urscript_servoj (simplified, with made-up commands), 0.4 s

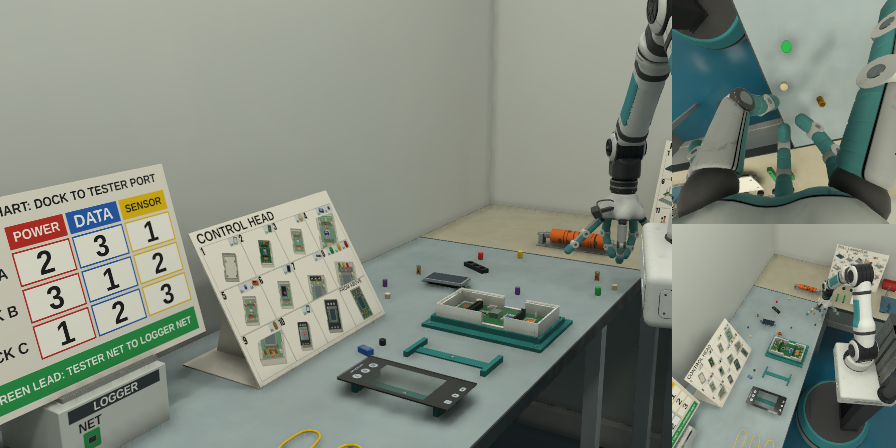R joints 74 35 108 0 37 13, 196 -489 84, 0 0 -100, 5 -100 0, 29, tips 0 -23 147, 113 -37 129, 13 19 147, -13 18 147, -113 -37 129. Torso joints 700. Base. Camera 214 1348 616, 34 -91 -25, -94 -34 -3
servoj([1.2997, 0.6141, 1.8776, -0.0001, 0.6531, 0.2259])
rq_move(207)
set_thumb([0.000, -0.023, 0.147])
set_index([0.113, -0.037, 0.129])
set_middle([0.013, 0.019, 0.147])
set_ring([-0.013, 0.018, 0.147])
set_little([-0.113, -0.037, 0.129])
set_torso([0.700])
set_base([0.000, 0.000, 0.0000])

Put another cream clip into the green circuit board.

servoj([1.2997, 0.6147, 1.8764, 0.0001, 0.6549, 0.2257])
set_thumb([0.000, -0.022, 0.147])
set_index([0.114, -0.037, 0.129])
set_ring([-0.013, 0.019, 0.147])
set_base([0.000, -0.002, -0.0001])
